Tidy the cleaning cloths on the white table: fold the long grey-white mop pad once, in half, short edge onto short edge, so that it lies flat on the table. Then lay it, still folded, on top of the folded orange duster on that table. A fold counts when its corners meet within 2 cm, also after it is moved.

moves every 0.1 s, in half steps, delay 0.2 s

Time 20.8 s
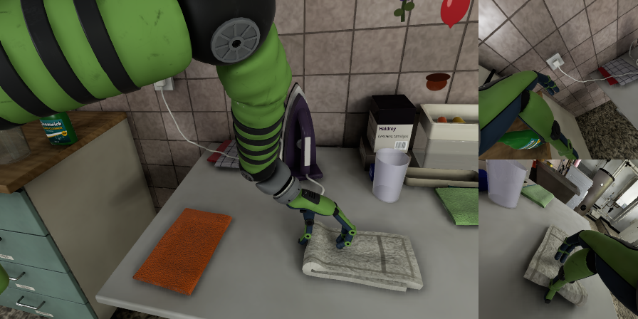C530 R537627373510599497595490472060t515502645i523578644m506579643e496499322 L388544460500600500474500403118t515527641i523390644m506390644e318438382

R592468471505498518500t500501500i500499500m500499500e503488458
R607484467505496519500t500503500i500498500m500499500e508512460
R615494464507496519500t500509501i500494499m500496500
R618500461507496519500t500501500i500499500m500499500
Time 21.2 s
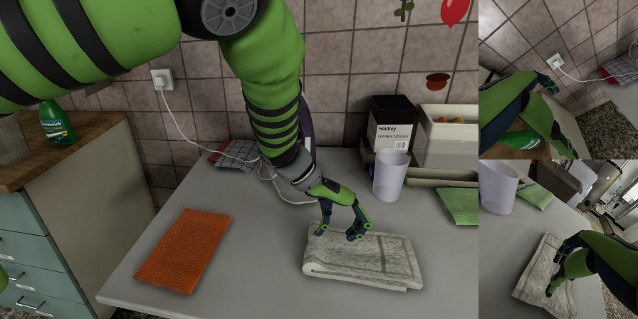C530 R550621370500600499596500473050t515508646i523573644m506574643e496496316 L388544460500600500474500403118t515527641i523390644m506390644e318438382

R619500463507496519500t500499500m500499500
R615504464506496517500
R596514471505498513500
R572528476503498507500
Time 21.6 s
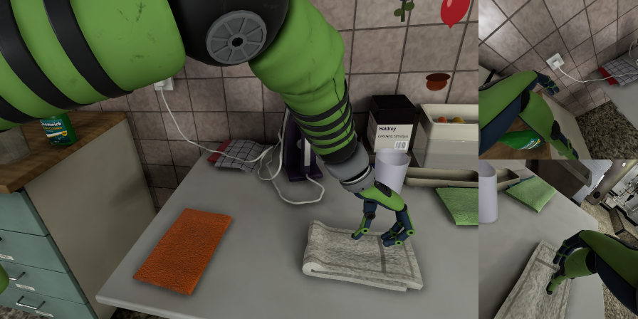C530 R567622365490599502596510475046t515511646i523571644m506572643e499504312 L388544460500600500474500403118t515527641i523390644m506390644e318438382

R546538485
R530542488
R514530492
hold
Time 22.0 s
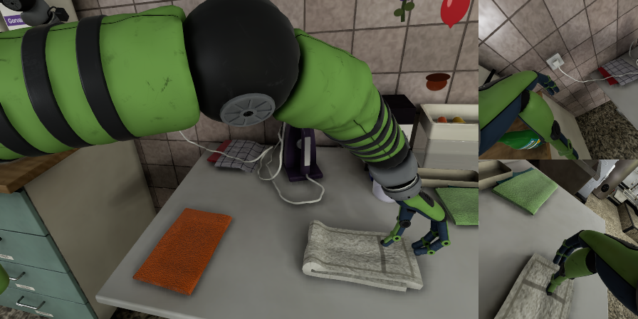C530 R579627362485599504596516476046t515510646i523572644m506572643e500516313 L388544460500600500474500403118t515527641i523390644m506390644e318438382

hold
hold
hold
hold
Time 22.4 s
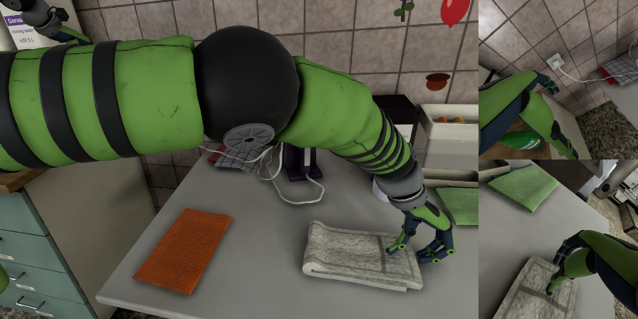C530 R580630361485599504596515476046t515510646i523572644m506572643e500518313 L388544460500600500474500403118t515527641i523390644m506390644e318438382

hold
R498496501
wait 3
R496498500
R496500500
R496504501501500502500
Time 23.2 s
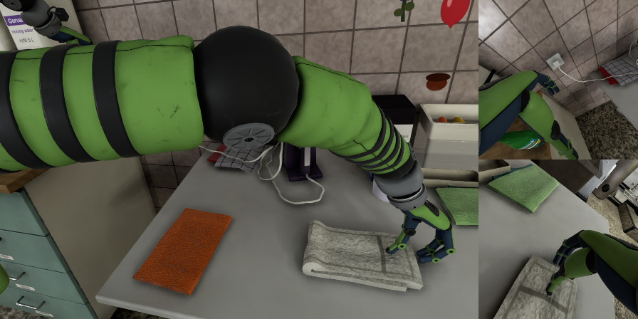C530 R580630361485599504596515476046t515510646i523572644m506572643e500519313 L388544460500600500474500403118t515527641i523390644m506390644e318438382

R498508501
R498508501
R497508499
R497508499
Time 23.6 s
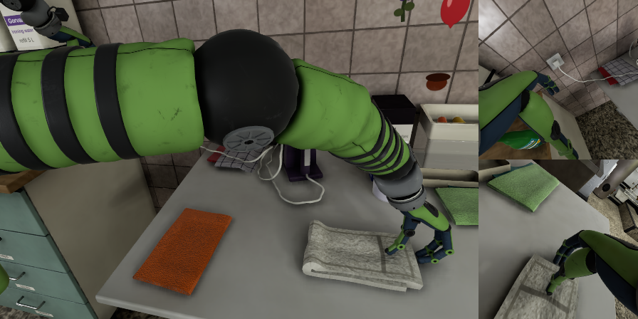C530 R580631362484599504596516476046t515510646i523572644m506572643e499520314 L388544460500600500474500403118t515527641i523390644m506390644e318438382

R497510499
R497510499
R497510499
R497496499
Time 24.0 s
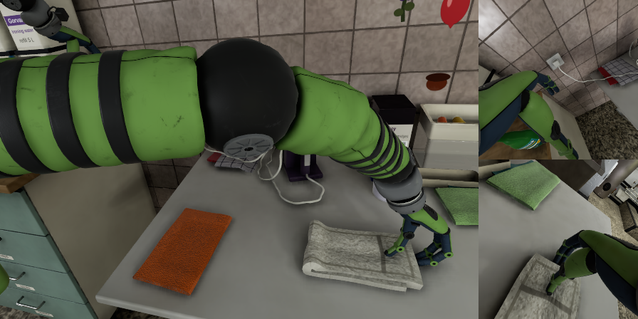C530 R580633362484599504596516476046t515510646i523572644m506572643e499522314 L388544460500600500474500403118t515527641i523390644m506390644e318438382

hold
hold
hold
Rt500501500
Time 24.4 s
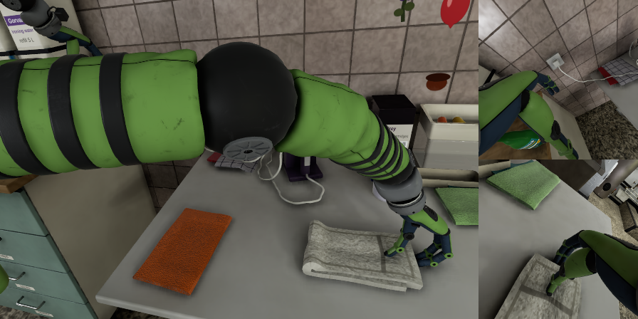C530 R580633362484599504596516476047t515510646i523572644m506572643e499522314 L388544460500600500474500403118t515527641i523390644m506390644e318438382

hold
Rt500502500i500498500m500499500
R497500499t500505500i500495500m500495500
hold
R497502499t500505500i500495500m500495500
Rt500505500i500495500m500495500
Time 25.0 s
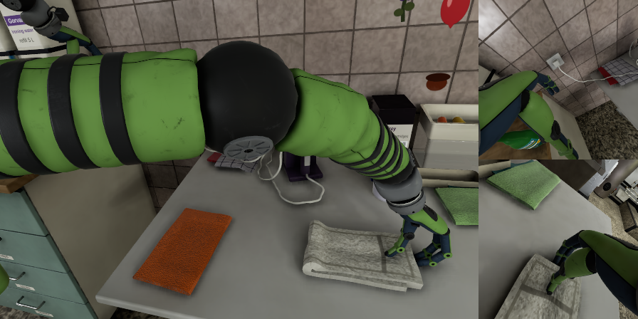C530 R580633362484599504596516476038t515514646i523567644m506568643e499522314 L388544460500600500474500403118t515527641i523390644m506390644e318438382

Rt500505500i500495500m500495500
R497502499t501500500i500495500m500495500
Ri500494500m500495500
Rt500499500i500494500m500495500
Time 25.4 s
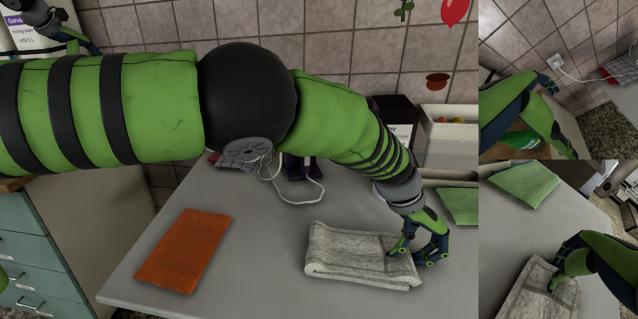C530 R580633362484599504596516476032t515515646i523563644m506563644e499522314 L388544460500600500474500403118t515527641i523390644m506390644e318438382

Ri500494500m500495500
Ri500494500m500495500
Ri500494499m500495500
R495502498i500493499m500495500
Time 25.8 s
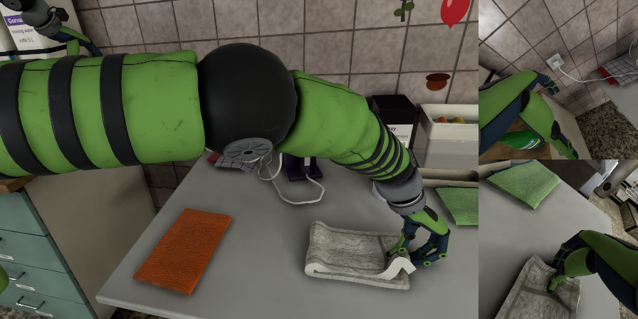C530 R580633362484599504596516476027t515514646i523556644m506556644e499522314 L388544460500600500474500403118t515527641i523390644m506390644e318438382

Ri500494499m500495500
Ri500495500m500495500
Ri500495500m500495500
Ri500495500m500495500
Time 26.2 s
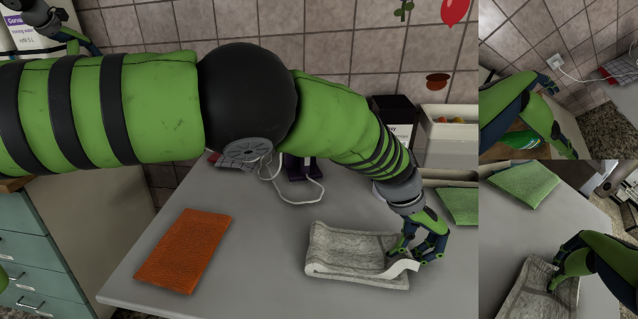C530 R580633362484599504596516476021t515514646i523549644m506551644e499522314 L388544460500600500474500403118t515527641i523390644m506390644e318438382

Ri500495500m500495500
Ri500495500m500494500
R496502500i500496500m500494500
Rt500505501i499498499m500498499
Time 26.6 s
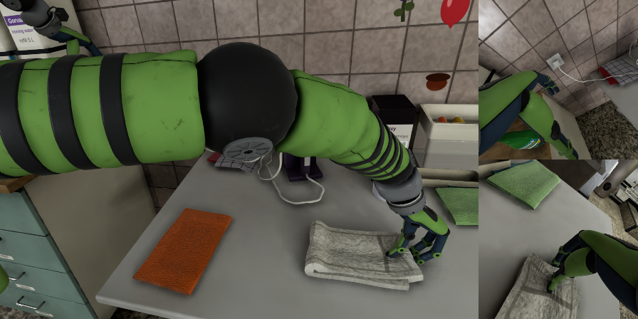C530 R580633362484599504596516476016t515513646i524544644m506545645e499522314 L388544460500600500474500403118t515527641i523390644m506390644e318438382

Rt500511501i498496497m499498497
Rt501516501i497493496m499497496
R497504497
R497504497
R497504497m500497499
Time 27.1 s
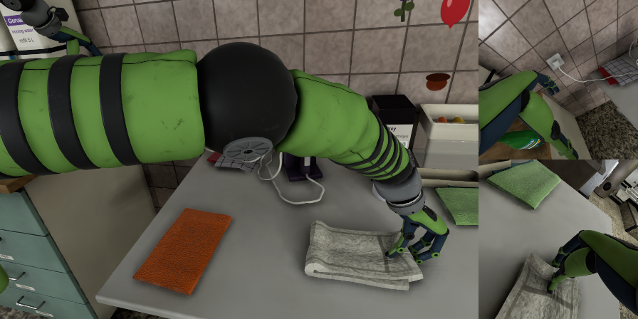C530 R580633362484599504596517476012t514515646i523542643m506543643e499522314 L388544460500600500474500403118t515527641i523390644m506390644e318438382

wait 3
R497500497
R497496497
R497492497
R497492497t501513501
R497488497m500497499
R495486498t501512501i498492497m500497499
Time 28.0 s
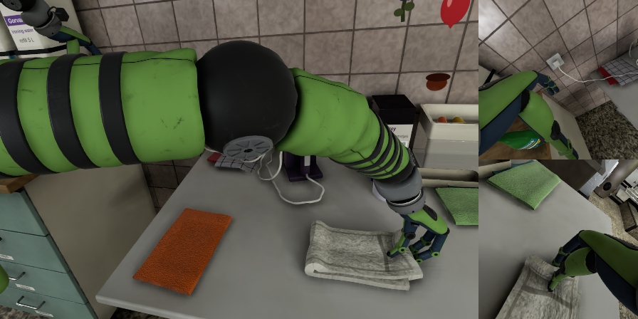C530 R580632362484599504596516476009t514518647i523542643m506543643e499521314 L388544460500600500474500403118t515527641i523390644m506390644e318438382

R487474501
R475464503m500497499
R468456506t501511500
R464454507498500501500
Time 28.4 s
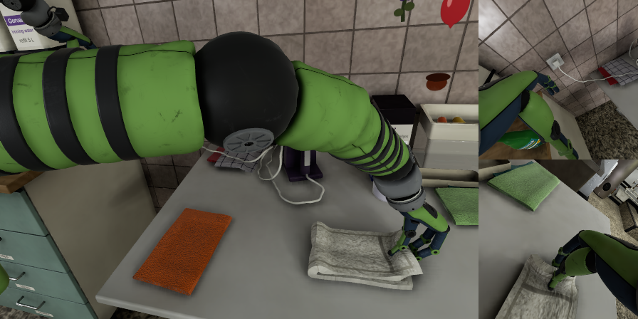C530 R578629362484599504596516476006t514520647i523540643m506541643e500517313 L388544460500600500474500403118t515527641i523390644m506390644e318438382

R464452507i498493497
R466454507t501512500
R474466506m499496499
hold
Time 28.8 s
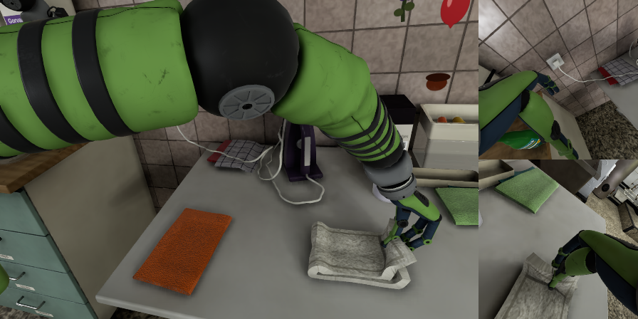C530 R573623363484599503596516476006t514520647i523540643m506541643e499508312 L388544460500600500474500403118t515527641i523390644m506390644e318438382

R494492500501502502500
hold
Rm500496498
hold
